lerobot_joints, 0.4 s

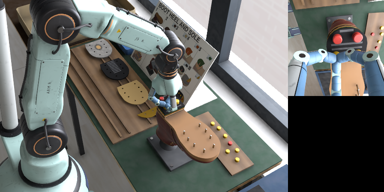R joints 8 0 118 2 52 27, 364 -47 1028, 2 0 -100, 82 -58 1, 0, tips 0 -7 132, 7 4 132, -7 5 132. Torso joints 249. Base. Camera -129 -738 1947, 35 60 -72, 86 -50 1
{"j1.pos": 7.5, "j2.pos": 0.2, "j3.pos": 117.7, "j4.pos": 1.8, "j5.pos": 52.3, "j6.pos": 26.8, "grip.pos": 0, "thumb_x.pos": 0.0, "thumb_y.pos": -7.3, "thumb_z.pos": 131.7, "index_x.pos": 7.3, "index_y.pos": 4.3, "index_z.pos": 131.9, "middle_x.pos": -6.7, "middle_y.pos": 4.7, "middle_z.pos": 131.8, "t1.pos": 249.3, "forward.pos": 0.0, "left.pos": 0.0, "turn_left.pos": 0.0}

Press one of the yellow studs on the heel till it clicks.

{"j1.pos": 7.1, "j2.pos": 0.3, "j3.pos": 117.2, "j4.pos": 1.4, "j5.pos": 53.2, "j6.pos": 27.4, "grip.pos": 0, "thumb_x.pos": 0.0, "thumb_y.pos": 1.7, "thumb_z.pos": 128.0, "index_x.pos": -3.8, "index_y.pos": -1.8, "index_z.pos": 125.2, "middle_x.pos": 4.3, "middle_y.pos": -2.4, "middle_z.pos": 125.1, "t1.pos": 248.6, "forward.pos": -0.1, "left.pos": 0.0, "turn_left.pos": 0.0}
